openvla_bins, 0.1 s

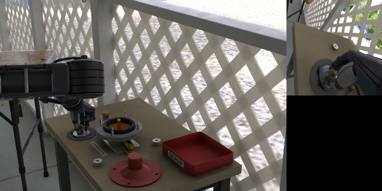R -198 107 1376, 4 93 36, 35 -35 87, 19, tips 12 22 105, 20 53 106, 5 53 106, -8 34 55, -18 32 50. Base. Camera 613, -3 -93 -36

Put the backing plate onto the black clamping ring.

128 128 128 128 128 128 5 129 130 128 128 127 128 128 127 128 128 128 128 128 128 128 128 128 128
